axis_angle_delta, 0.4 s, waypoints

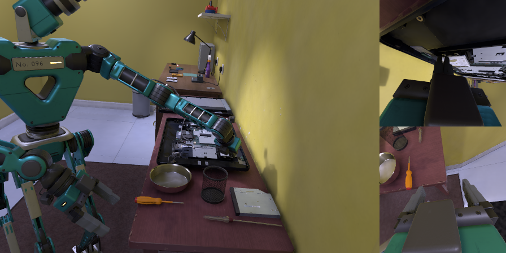R 581 -27 86, 48 57 -67, 72 -69 -6, 94. L 547 566 50, -10 66 -74, -99 -15 0, 5. Camera 1057 -265 549, -63 68 -38, 71 70 8

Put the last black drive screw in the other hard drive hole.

right position: 0.0 0.0 0.0
left position: 0.2 0.1 0.3; rotation: -0.09 0.68 -0.73 3.4; gripper: 0.6
